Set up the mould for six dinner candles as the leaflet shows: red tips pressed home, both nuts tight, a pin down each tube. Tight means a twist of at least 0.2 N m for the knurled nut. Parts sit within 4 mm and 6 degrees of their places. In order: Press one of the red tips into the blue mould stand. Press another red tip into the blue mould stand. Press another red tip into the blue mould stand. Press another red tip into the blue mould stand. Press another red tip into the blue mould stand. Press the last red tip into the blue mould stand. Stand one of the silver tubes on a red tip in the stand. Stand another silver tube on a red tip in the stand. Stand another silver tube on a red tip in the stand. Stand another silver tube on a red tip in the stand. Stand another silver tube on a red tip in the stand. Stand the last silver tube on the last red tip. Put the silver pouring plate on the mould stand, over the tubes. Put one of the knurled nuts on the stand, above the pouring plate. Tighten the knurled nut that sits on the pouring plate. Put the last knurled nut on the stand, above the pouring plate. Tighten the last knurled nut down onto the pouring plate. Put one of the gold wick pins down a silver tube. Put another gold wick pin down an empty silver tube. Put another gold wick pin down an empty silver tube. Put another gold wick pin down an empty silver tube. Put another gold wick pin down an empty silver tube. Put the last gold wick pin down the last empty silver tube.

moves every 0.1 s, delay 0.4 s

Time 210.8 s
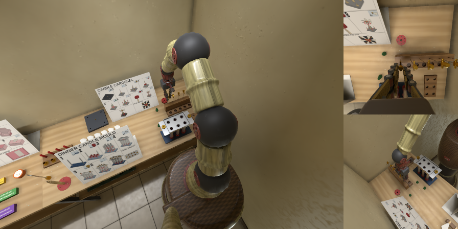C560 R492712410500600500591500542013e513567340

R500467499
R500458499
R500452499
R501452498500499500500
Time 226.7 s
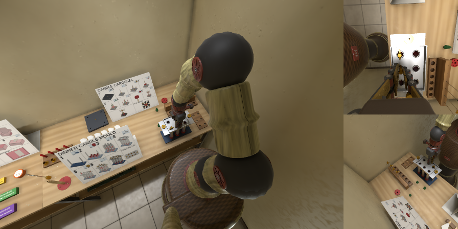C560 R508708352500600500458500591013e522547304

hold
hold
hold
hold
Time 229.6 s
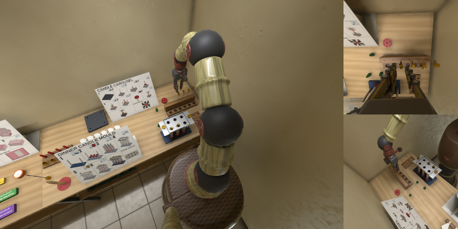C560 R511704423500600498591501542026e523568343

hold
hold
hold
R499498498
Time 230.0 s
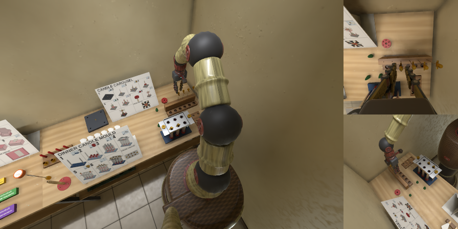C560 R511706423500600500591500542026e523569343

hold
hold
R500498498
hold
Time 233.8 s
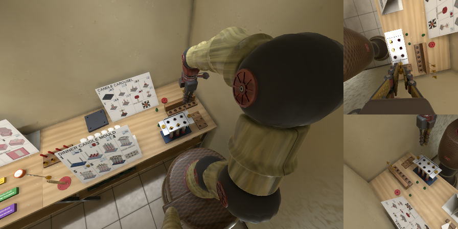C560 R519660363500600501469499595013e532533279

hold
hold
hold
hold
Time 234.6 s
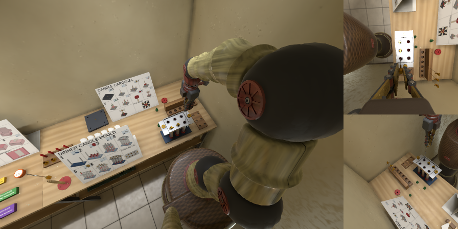C560 R519665357500600500458500591013e532533275

hold
R501505499500499500500
R500513500
R500525500
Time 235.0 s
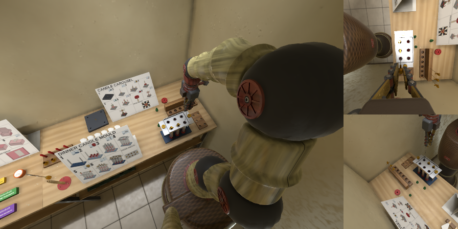C560 R519665357500600500458500591013e532533275

R500535500
R501544499
R501547499
R501548498
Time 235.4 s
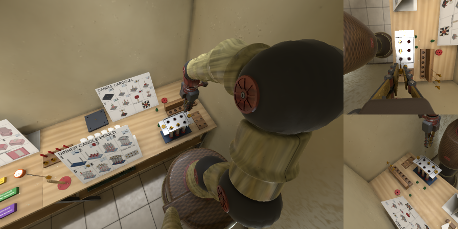C560 R519671358500600500457500591013e532534280

R501546498
R501538499
R501528499
R501519498
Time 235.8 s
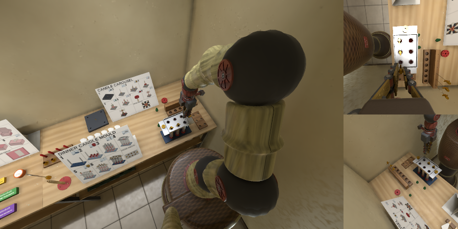C560 R519688357500600499457501591013e530538290

R501512498
R501506499
hold
hold
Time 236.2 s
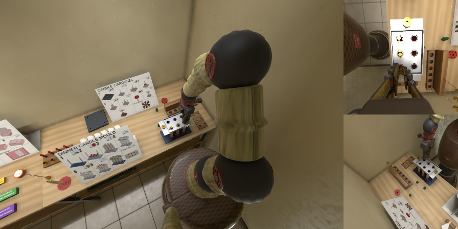C560 R519704357500600499457500591013e528545302

hold
hold
hold
R500500500
R500502499
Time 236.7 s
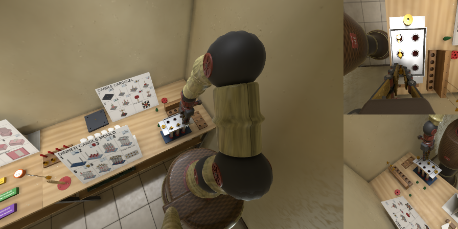C560 R519706357500600500458500591013e528547305

R500504499
R501503499
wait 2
R501499499
R501497499
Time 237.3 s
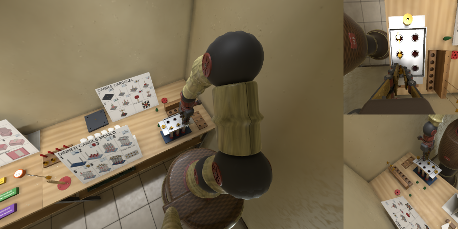C560 R519707358500600500458500591013e528547306

R501496499
R502497498
R502500498
R501503499
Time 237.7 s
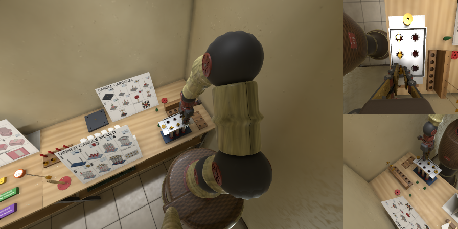C560 R519707358500600500458500591013e528547306

hold
hold
R501499499
hold
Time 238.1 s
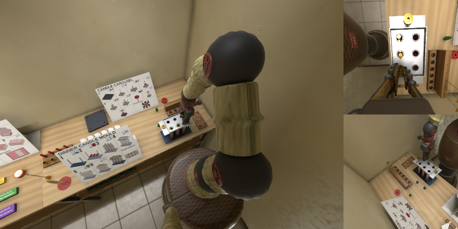C560 R519708357500600500458500591013e528547307

hold
R500500499
R500502499500500500515
R501502499500500500508
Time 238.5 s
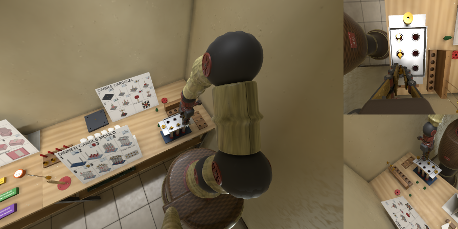C560 R520708357500600500458500591013e528548307

R501501499
hold
hold
hold
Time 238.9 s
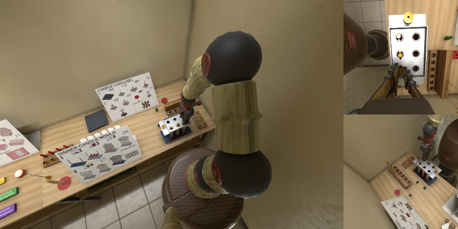C560 R519709357500600500458500591013e528548307

hold
hold
hold
R501493499
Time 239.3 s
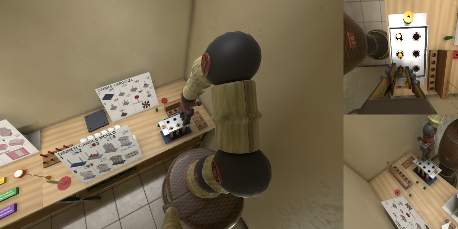C560 R520709357500600500458500591021e528548308

R501486499500500500505
R501480507500505500500
R501478519500513500500
R501482537500524500500
R502491553500535500500
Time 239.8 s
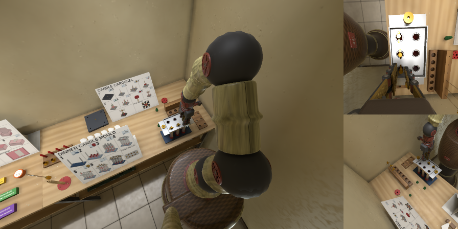C560 R520708357500600500458500591021e528548307

R503497562500541500500
R504498564500542501500
R504497563500542501500
R504496562501543500500
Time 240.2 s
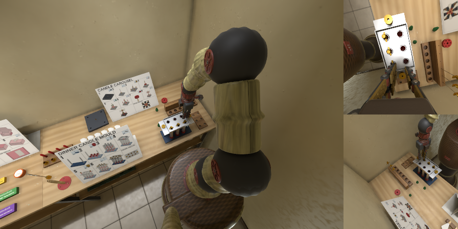C560 R520700372500600500489500599026e528547311

R504496562501543500500
R503497562501542500500
R502501556501537500500
R501506544501530500500
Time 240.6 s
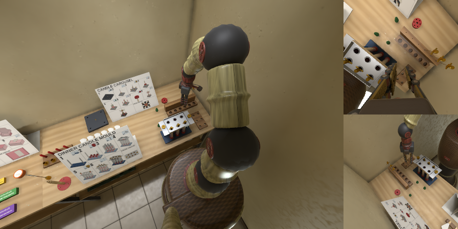C560 R522700398500600499550501587026e529555326

R501511526502519500500
R501514510502508499500
R500511499
R499504497501500500500
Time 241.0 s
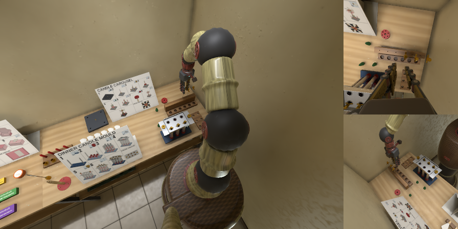C560 R523701422499600498587501549026e529566341

hold
hold
hold
hold
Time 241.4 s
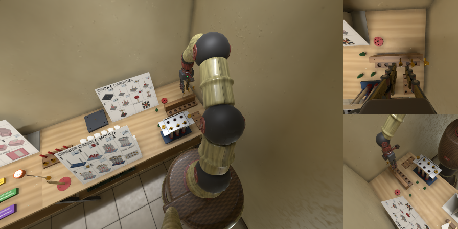C560 R523706425500600499591500542026e529569344

R499498498
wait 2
R499499498
R499504500
R499509501500500500496
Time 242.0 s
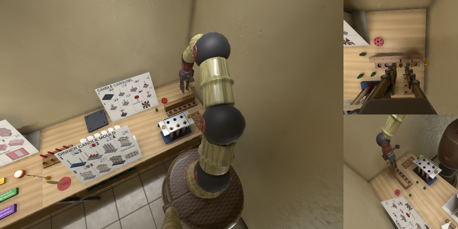C560 R523706425500600500591500542026e529569344

R500512500
R500511500501500500482
R500507499
hold
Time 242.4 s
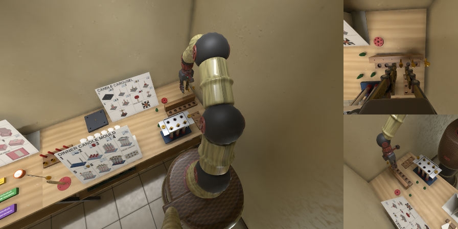C560 R523708425500600499591500542026e529571345

hold
hold
hold
hold
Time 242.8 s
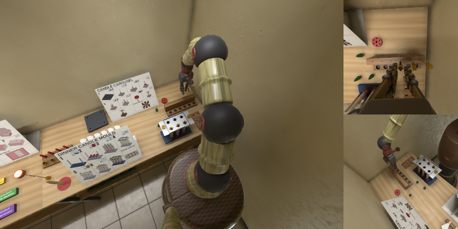C560 R523712425500600500591500542014e529573346

hold
R499491498
R500482498
R500468499
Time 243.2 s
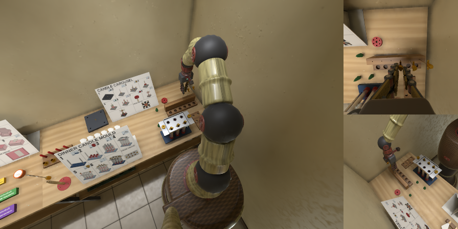C560 R523712425500600500591500542013e529573346

R500459498
R499454498
R499454497
R497454494499497500500
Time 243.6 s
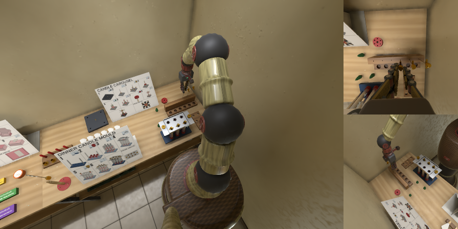C560 R523706425500600500591500542013e529569343

R494455487499493500500
R487460471499481500500
R481466456500469500500
R477468447500463499500
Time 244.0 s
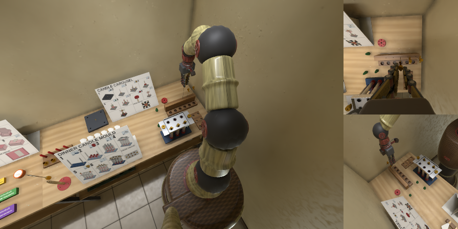C560 R522687425500600501590500543013e529560336

R477469445499463499500
R476472445499462500500
R476477445499462500500
R476481444498463500500
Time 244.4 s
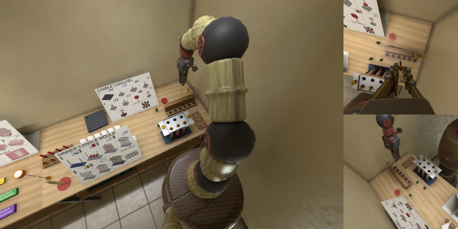C560 R515672409500600501567499574013e527547319

R476484443498463500500
R475487441499463500500
R476491442499464500500
R479499450499469500500
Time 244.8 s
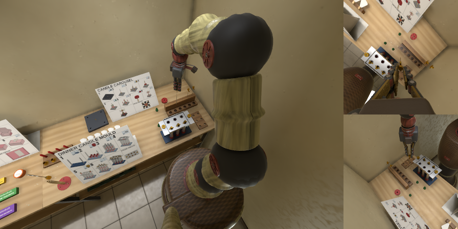C560 R507663390500600502526498597013e526540304

R484507462498476500500
R492514479498486501500
R498516493
R501511500
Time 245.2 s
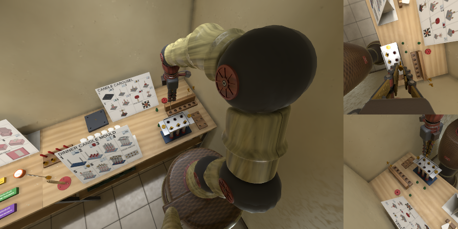C560 R495659365501600502469499595013e528534282

hold
hold
hold
hold
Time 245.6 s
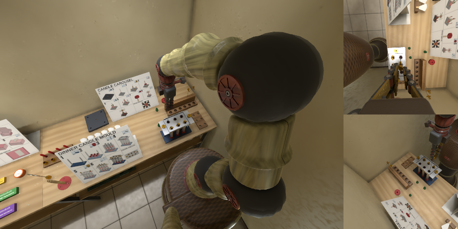C560 R493665359500600500458500591013e527534282

R502499500
R503499501
R503499501
hold
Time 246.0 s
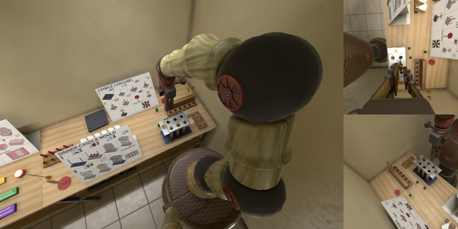C560 R493665359500600500458500591013e527534282

hold
hold
R502505499500499500500
R502513500500498500500
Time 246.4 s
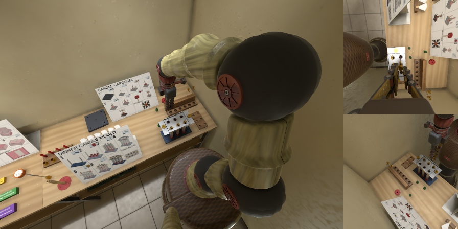C560 R493665359500600500458500591013e527534282

R502525500
R501535500
R501543499
R502547499
R502548499
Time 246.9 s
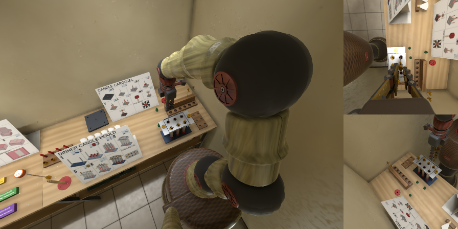C560 R493671360500600499456501590013e526536286

R501546499
R501537499
R502527499
R502518499
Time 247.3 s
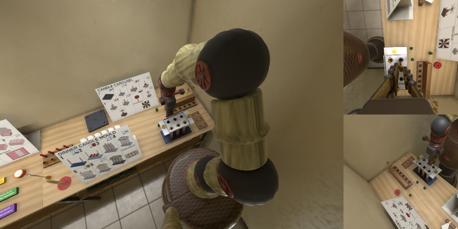C560 R494688359500600499456501590013e522540294

R502513499
R501506499
hold
hold
